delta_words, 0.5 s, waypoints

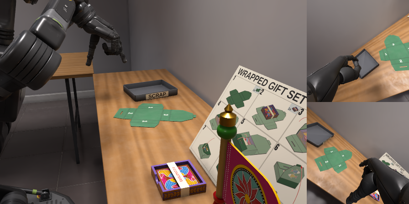R -155 185 875, 0 100 0, 95 0 31, 72, tips 15 -12 123, 15 105 124, 6 43 74, -10 40 66, -21 39 60. L -216 192 1230, 0 100 0, -95 0 -31, 0, tips 33 -79 95, 29 -110 121, 6 -40 64, -10 -38 59, -22 -37 55. Base. Camera 1211, -1 35 94, 100 2 0

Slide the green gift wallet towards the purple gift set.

R right 35 down 17 near 47 tipaway 0 close 32t500519496i501473484m500500500r500500500l500500501 L right 24 down 25 near 14 cw 11 tipright 1t500501500i500499500m500500501r500500499l500500500 B500500500
